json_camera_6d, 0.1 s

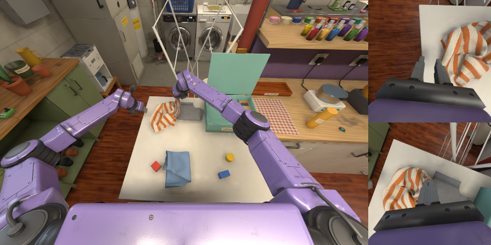R -39 -162 766, -23 17 96, 87 -41 28, 2. L -257 -80 765, 13 14 98, 96 21 -16, 27. Base. Head 0 55. Camera 651, 0 -57 -82
{"right": {"position": [-0.039, -0.162, 0.766], "rotation": [-0.438, -0.897, 0.055, 0.870, -0.407, 0.279], "gripper": 0.002}, "left": {"position": [-0.257, -0.080, 0.765], "rotation": [0.232, -0.967, 0.104, 0.964, 0.215, -0.158], "gripper": 0.027}, "base": [0.000, 0.000, 0.000], "head": [-0.001, 0.959]}

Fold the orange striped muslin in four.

{"right": {"position": [-0.039, -0.161, 0.766], "rotation": [-0.438, -0.897, 0.055, 0.870, -0.407, 0.279], "gripper": 0.001}, "left": {"position": [-0.249, -0.090, 0.772], "rotation": [0.236, -0.964, 0.127, 0.961, 0.212, -0.175], "gripper": 0.023}, "base": [0.000, 0.000, 0.000], "head": [0.001, 0.959]}
